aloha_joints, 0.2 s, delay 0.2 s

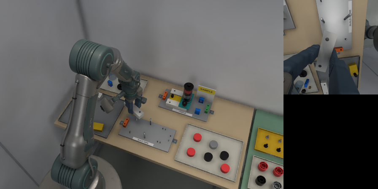R joints -9 28 123 1 29 -69, 467 70 108, -1 1 -100, -97 24 1, 32. Torso joints 249. Base. Camera -148 -421 1261, 50 35 -79, 55 -84 -2
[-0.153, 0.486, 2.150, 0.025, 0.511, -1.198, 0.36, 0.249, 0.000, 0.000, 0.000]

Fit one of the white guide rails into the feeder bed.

[-0.026, 0.504, 2.153, 0.007, 0.492, -1.722, 0.00, 0.249, 0.000, 0.000, 0.000]
